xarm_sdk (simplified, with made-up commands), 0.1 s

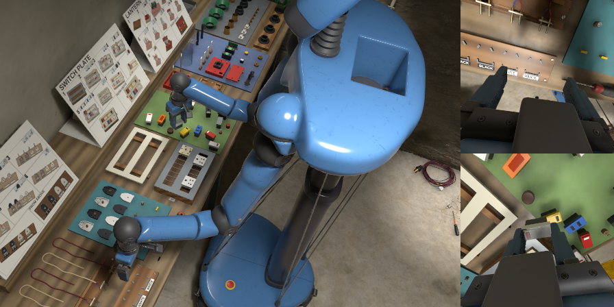R 481 -177 106, 0 -1 -100, -57 -82 0, 43. L 405 456 128, 0 0 -100, 0 -100 0, 94. Base. Camera 84 985 1508, 9 -61 -79, -95 -28 11
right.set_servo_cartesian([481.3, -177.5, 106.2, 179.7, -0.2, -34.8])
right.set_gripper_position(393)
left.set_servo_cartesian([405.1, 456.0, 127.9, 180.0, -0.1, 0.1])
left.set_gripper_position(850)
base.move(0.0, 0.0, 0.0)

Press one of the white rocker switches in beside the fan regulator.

right.set_servo_cartesian([458.9, -131.8, 105.9, 180.2, 0.0, -56.8])
right.set_gripper_position(312)
left.set_servo_cartesian([404.8, 455.8, 128.0, 180.0, -0.1, 0.1])
base.move(0.0, 0.2, 0.0)
